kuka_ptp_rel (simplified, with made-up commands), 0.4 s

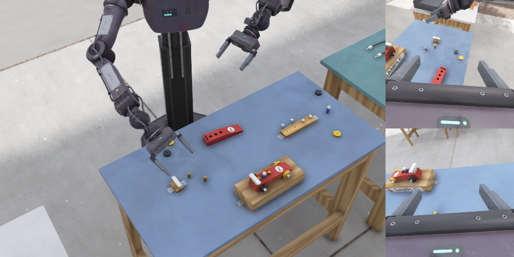R joints 64 25 -64 51 -30 5 -112, 792 -89 186, 67 59 -46, 58 -80 -18, 110. L joints -15 65 28 138 -54 7 -103, 441 169 330, 54 -70 -45, -79 -61 -1, 110. Torso joints 812. Base. Camera 1763 -165 1396, -68 9 -73, 16 99 -3

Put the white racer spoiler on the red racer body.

R: PTP_REL {A1 3.54, A2 -1.09, A3 -5.54, A4 1.95, A5 -6.16, A6 -11.99, A7 6.55}
L: PTP_REL {A1 -0.01, A2 0.00, A3 -0.06, A4 -0.02, A5 0.04, A6 -0.03, A7 -0.05}
